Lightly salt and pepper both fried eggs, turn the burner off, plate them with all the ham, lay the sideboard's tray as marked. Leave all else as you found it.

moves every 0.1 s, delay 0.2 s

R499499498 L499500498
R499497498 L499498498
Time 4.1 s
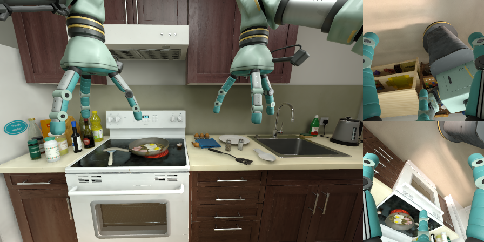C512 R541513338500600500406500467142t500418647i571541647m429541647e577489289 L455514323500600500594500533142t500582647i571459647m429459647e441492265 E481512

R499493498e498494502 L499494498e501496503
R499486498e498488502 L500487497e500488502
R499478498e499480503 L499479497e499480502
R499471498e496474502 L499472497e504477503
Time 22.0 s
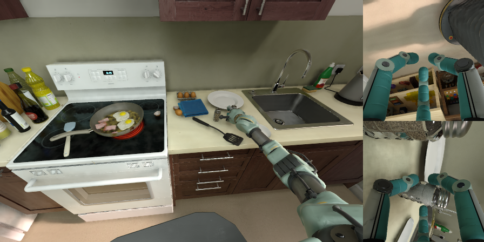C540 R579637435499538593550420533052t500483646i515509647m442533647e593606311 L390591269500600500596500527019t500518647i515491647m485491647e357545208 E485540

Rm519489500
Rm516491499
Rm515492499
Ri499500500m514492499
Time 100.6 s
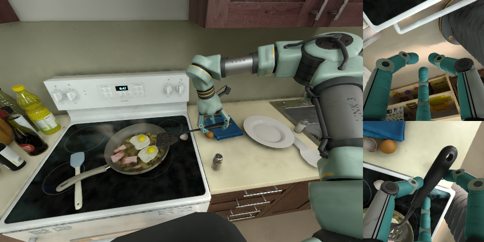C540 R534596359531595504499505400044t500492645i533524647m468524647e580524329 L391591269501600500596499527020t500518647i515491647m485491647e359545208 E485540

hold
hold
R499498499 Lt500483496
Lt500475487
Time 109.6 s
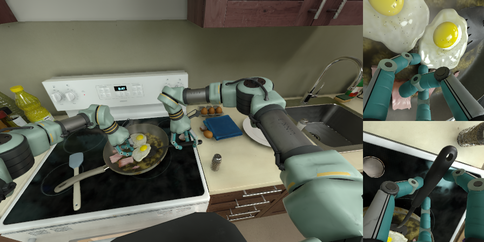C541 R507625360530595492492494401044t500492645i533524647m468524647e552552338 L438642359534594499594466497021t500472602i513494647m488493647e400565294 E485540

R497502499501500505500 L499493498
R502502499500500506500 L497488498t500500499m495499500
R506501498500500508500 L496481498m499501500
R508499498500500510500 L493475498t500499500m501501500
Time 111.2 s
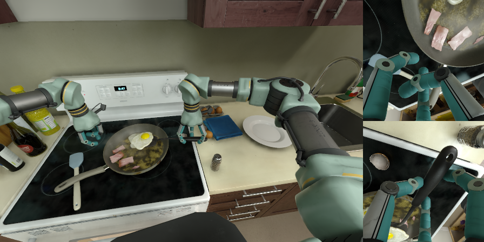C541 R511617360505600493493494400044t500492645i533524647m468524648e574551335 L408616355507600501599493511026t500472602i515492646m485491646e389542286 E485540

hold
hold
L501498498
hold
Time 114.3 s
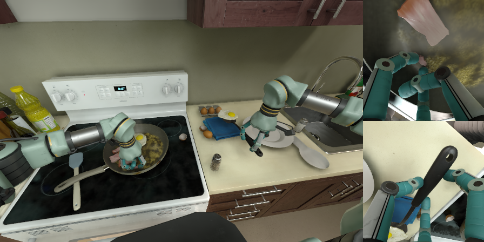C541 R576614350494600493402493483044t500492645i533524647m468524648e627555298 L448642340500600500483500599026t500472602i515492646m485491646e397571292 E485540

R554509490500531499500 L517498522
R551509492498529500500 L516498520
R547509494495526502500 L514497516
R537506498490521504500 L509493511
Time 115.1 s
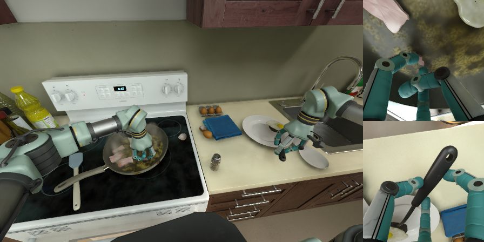C540 R611621346486598488414494550044t500492645i533524647m468524648e634557284 L457640352500600500483500599026t500472602i515492646m485491646e409570300 E485540

R494467493481500510500 L473465499500522500500
R490467485484500509500 L457470499500535500500
R487469478488500507500 L444475499500546500500
R485472472494500503500 L434479500500554500500
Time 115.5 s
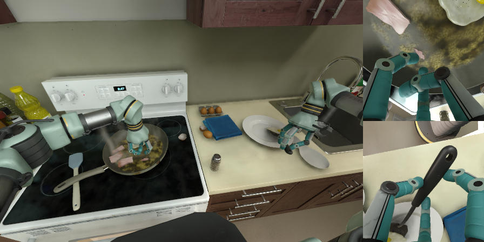C541 R612614346473590465416496554044t500492645i533524647m468524648e628556295 L453630352500600500494500600026t500472602i515492646m485491646e406562298 E485540

R482474468500500500500 L430481500500558500500
R482475467507500496500 L429482501500559500500e473483481
R483476469512500493500 L429482501500559500500e476485481
R486480474513500492500 L433483501500556500500
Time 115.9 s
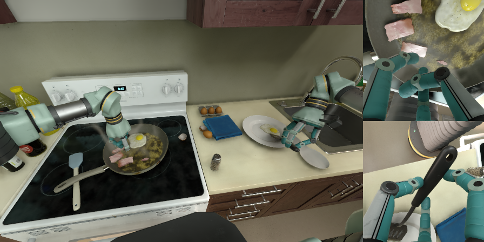C541 R608605338468584456416496554044t500492645i533524647m468524648e630554292 L433623352500600500548500588026t500472602i515492646m485491646e396553293 E485540

R489485481512500494500 L439484501500552500500
R493491489 L452488500500541500500
R497495495504500499500 L466491500500530500500
L480495499500517500500
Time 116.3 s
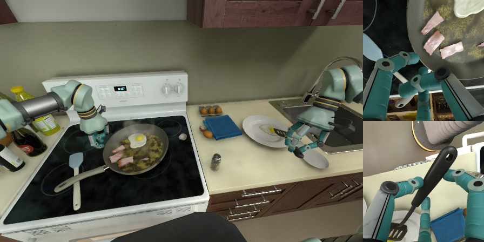C540 R603599330475592468416496553044t500492645i533524647m468524648e636554280 L411617354500600500591500541026t500472602i515492646m485491646e388548287 E485540

hold
hold
hold
hold
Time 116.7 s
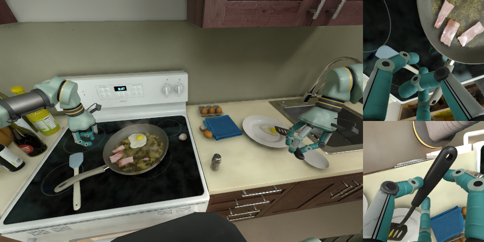C540 R603598329476593471415495553044t500492645i533524647m468524648e637554278 L402615354500600500599500515026t500472602i515492646m485491646e386547285 E485540

hold
hold
hold
R498498499 L499499499
L498499499
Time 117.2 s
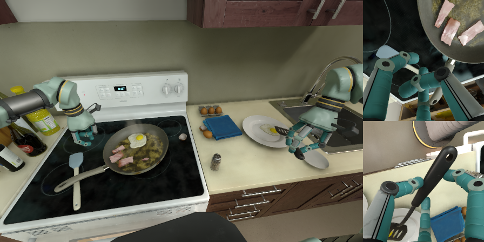C540 R603598329476593471415495553044t500492645i533524647m468524648e637554278 L402615354500600500599500515026t500472602i515492646m485491646e386547285 E485540

hold
hold
hold
hold
Lt500504509i504497502m496498502
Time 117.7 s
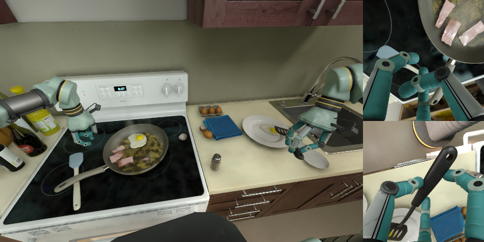C541 R602598329476593471415495553044t500492645i533524647m468524648e637554278 L402615354500600500599500515026t500472602i515492646m485491646e386547285 E485540

Lt500523532i520488506m481489506
Lt500569548i540477505m461477505
Lt500595535i548472499m452472499
Lt500579513i538478494m462478494
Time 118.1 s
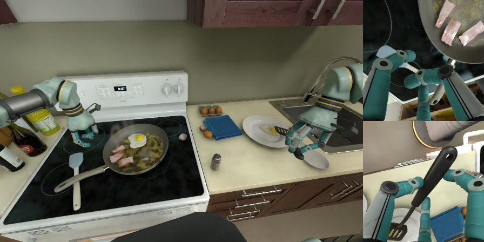C541 R602598329476593471415495553044t500492645i533524647m468524648e637554278 L402615354500600500599500515031t500478614i520488649m479488649e386547285 E485540

Lt500546496
Lt500520495
hold
hold
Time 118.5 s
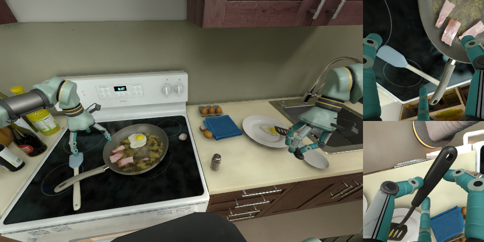C541 R602598329476593471415495553044t500492645i533524647m468524648e637554278 L402615354500600500599500515136t500573649i568461648m433461648e386547285 E485540

R504496496500498499500 Lt500490500i494504500m507504500
R508493494501494499500 Lt500487500i490506500m511506500
R510490492502488499500 Lt500489499i490506500m510506500
R506489491503481499500 Lt500493499i491505500m510506500
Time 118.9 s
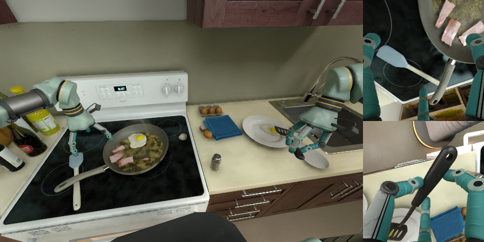C541 R603597328477593471415495552044t500492645i533524647m468524648e637554278 L402615354500600500599500515137t500575648i567462647m434462647e386547285 E485540

R490491495504475499500 Lt500495500i490505500m510506500
R472494501504471499500 Lt500495500i490505500m510506500
R451499508504469499500 Lt500495500i490505500m510506500
R438502513504469499500e478493545 Lt500494500i490506500m510506500
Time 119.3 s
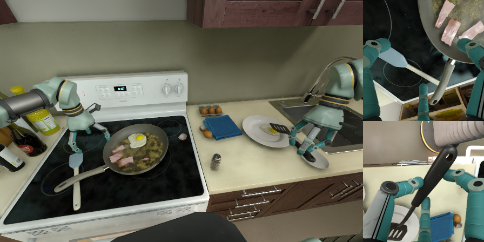C540 R605595326483594470407494536044t500492645i533524647m468524648e637553278 L401615354500600500599500515113t500566647i556468647m445468647e386547285 E485540

R430504515504469500500e472492552 Lt500493500i490506500m510506500
R429504516504469500500 Lt500492500i490506499m510506497
R433503516504467501500 Lt500491500i490506494m510506492
R438502518503466501500 Lt500491500i490506490m510506489
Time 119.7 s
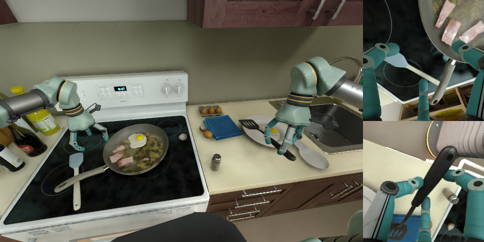C541 R585596331496595470400495496044t500492645i533524647m468524648e631552291 L402616354500600500599500515087t500557647i543475647m459476647e386547285 E485540

R446501521501464501500 Lt500491500i489507487m511506489
R452500523500462500500 Lt500488494i490506491m510506493
R457499526500460499500 Lt500488490i491505495m505503497
R459498526500459499500 Lt500488488i497502499
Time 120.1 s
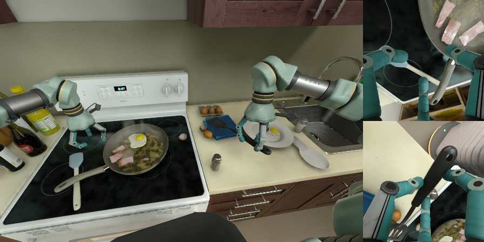C541 R565597338507596473410495457044t500492645i533524647m468524648e618549309 L402615354500600500599500515058t500546647i529483635m472484635e386546285 E485540

R460498526499459499500 Lt500489491i497502500m503502500
R461497526499460499500 Lt500491495i498501500
R464498524499463499500 Lt500494499i499500500m501500500
R469498521500467499500 Lt500501502i493504496m507504496
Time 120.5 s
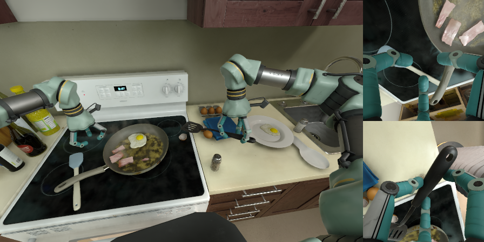C541 R552597347520595478439495421044t500492645i533524647m468524648e602544321 L402615354500600500599500515039t500530634i523487633m477487633e386546285 E485540

R476498515500475499500 Lt500506502i499500500m500500499
R484498510500483500500 Lt500498499
R492498504500491500500
Lm499499501
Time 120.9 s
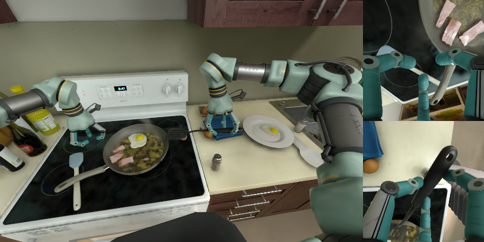C541 R542597354529595486471495404044t500492645i533524647m468524648e589539328 L402615353500600500599500515034t500530635i519489632m480489631e387546284 E485540

Li501500500
hold
R500499499
hold
R497499497500501501500
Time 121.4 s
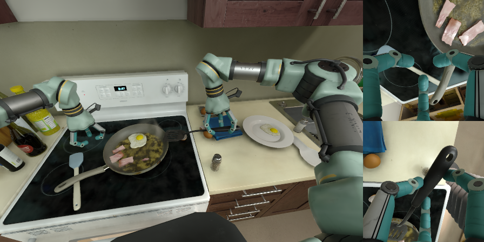C541 R540597355529595487477494403044t500492645i533524647m468524648e586538329 L402615354500600500599500515034t500525633i521488633m478487632e386546284 E485540

R493499494500503501500
R484501488500507501500
R472503480500512500500
R460505472500516500500
R450506466500520500500
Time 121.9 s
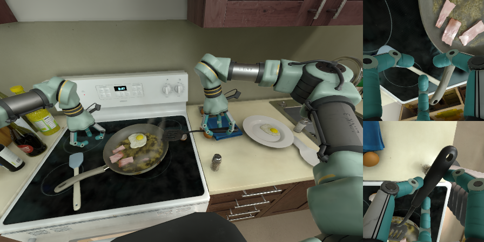C541 R538597354528595487474494404044t500492645i533524647m468524648e585538330 L402615354500600500599500515034t500525633i521488633m478487632e386546285 E485540

R444507463500522501500
R442507461500524501500
R442508461500524501500
R444508461500524501500
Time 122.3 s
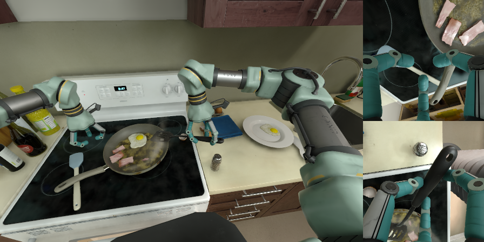C541 R521600342524595480451494413044t500492645i533524647m468524648e576544334 L402615354500600500599500515034t500525633i521488633m478487632e387546285 E485540

R449512465499522501500
R457517470499519501500
R469526478500514501500
R481534486
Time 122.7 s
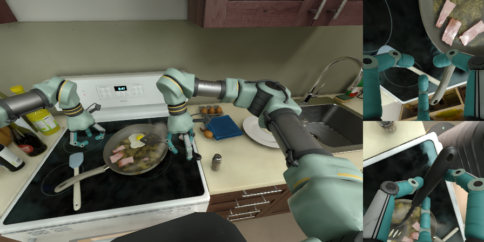C541 R502604330518595474430494429044t500492645i533524647m468524648e563554337 L402615354500600500599500515034t500525633i521488633m478487632e387546285 E485540

R492538493500504501500
R498537497e498532496
R501531498
R501524499
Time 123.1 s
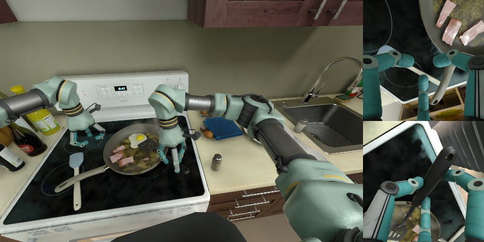C541 R496615326515595473423494436044t500492645i533524647m468524648e557565337 L402615354500600500599500515034t500525633i521488633m478487632e387546285 E485540

R501515499
R500509499
R501504499
R501501499501500500500
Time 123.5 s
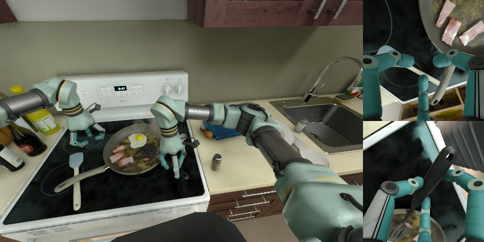C541 R495623326515595472423493436044t500492645i533524647m468524648e557573336 L402615353500600500599500515034t500525633i521488633m478487632e387546284 E485540

hold
hold
hold
hold
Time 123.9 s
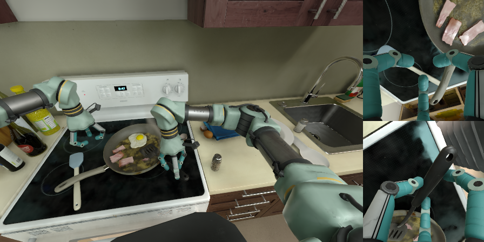C541 R496624326515595473423494436044t500492645i533524647m468524648e557574336 L402615354500600500599500515034t500525633i521488633m478487632e387546285 E485540

hold
R502498499
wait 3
R501499499
hold
hold
R499500500
R497502502501500501500
R493504506
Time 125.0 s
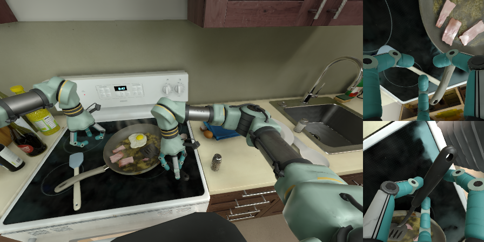C541 R496624326515595473423494436044t500492645i533524647m468524648e557574336 L402615354500600500599500515034t500525633i521488633m478487632e387546285 E485540

R490506511502500502500
R486506516502500502500
R483505519502500502500
R480503521
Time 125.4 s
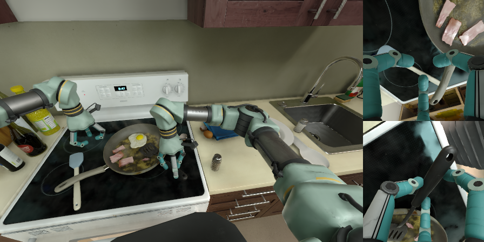C541 R494626328514595474423493436044t500492645i533524647m468524648e555574336 L402615354500600500599500515034t500525633i521488633m478487632e387546285 E485540

R479501522
R479500522
R480501521501500501500
R482502519502500501500
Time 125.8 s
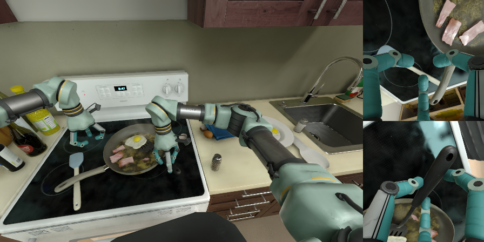C541 R487628335512596475424493436044t500492645i533524647m468524647e549573336 L402615354500600500599500515034t500525633i521488633m478487632e387546285 E485540

R485503516503500502500
R490502511
R494502506503500503500
R499502501503500504500
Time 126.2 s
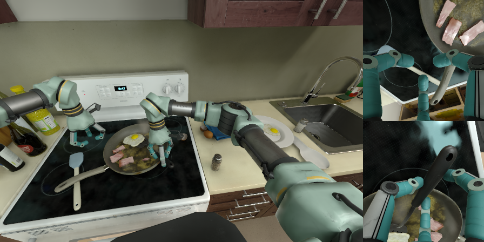C541 R481628341512596476424493436044t500492645i533524647m468524647e542571336 L402615353500600500599500515034t500525633i521488633m478487632e387546284 E485540

R502502498505500505500
R505500495506500506500
R506496494507500506500
R507491493506500506500
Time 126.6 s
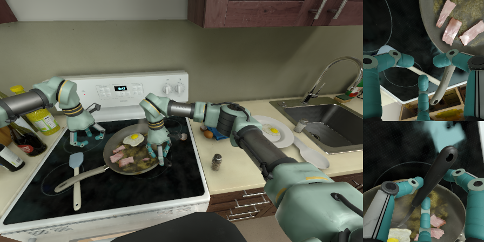C541 R479630343508598480424493436044t500492645i533524647m468524648e543573335 L402615353500600500599500515034t500525633i521488633m478487632e387546284 E485540

R507486493506500506500
R507480492505500505500
R508475491504500504500
R509470490503500503500
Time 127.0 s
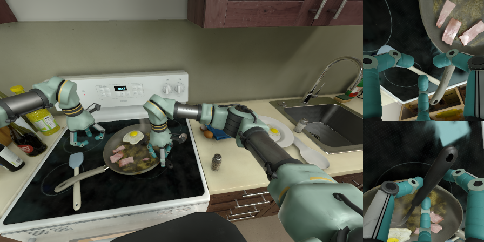C541 R480629342502599486424493435044t500492645i533524647m468524648e549574335 L402615353500600500599500515034t500525633i521488633m478487632e387546284 E485540

R510469490
R509474491502500502500
R507481493
R504489495
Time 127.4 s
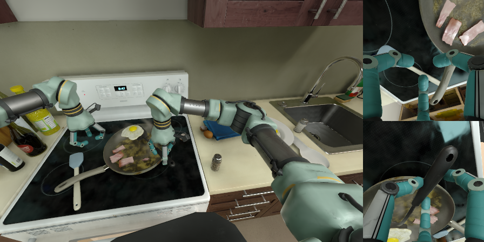C541 R483620339498600491425492435044t500492645i533524647m468524648e553571336 L402615353500600500599500515034t500525633i521488633m478487632e387546284 E485540

hold
hold
hold
R507497499500502501500 L507500498500496500500
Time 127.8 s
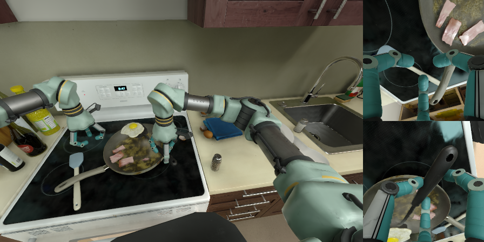C541 R484615338497600492425492435044t500492645i533524647m468524648e555568337 L402615354500600500599500515034t500525633i521488633m478487632e387546285 E485540

R515497498500505501500 L515503497501490500500
R532496496501510501500 L530507495501478500500
R547496494501514500500 L545511494500467500500
R562494493501519500500 L559514492500456500500
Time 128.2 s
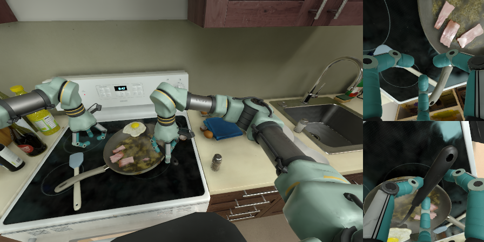C541 R487615337497600491423492437044t500492645i533524647m468524648e557568336 L405616353500600500598500521034t500525633i521488633m478487632e387547285 E485540

R570493492500522501500e566508483 L567517492500450500500
R576493492500523501500e570507477 L572518491500445500500
R578493491500524500500 L573519491500443500500
R578494492500524500500 L573520490500443500500
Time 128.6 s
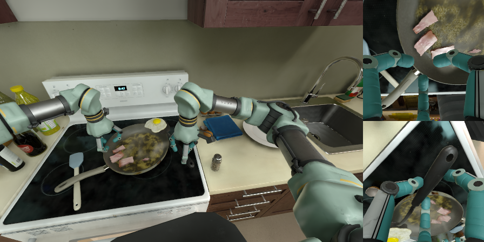C541 R506613336495600493411492455044t500492645i533524647m468524648e575570333 L423621351500600500576500565034t500525633i521488633m478487632e390550288 E485540

R578494491500525500500 L570522490500445500500
R577497491500525500500 L559526491500452500500
R577500490500524500500 L546530493500462500500
R576505491500524500500 L529534495500475499500e522534507
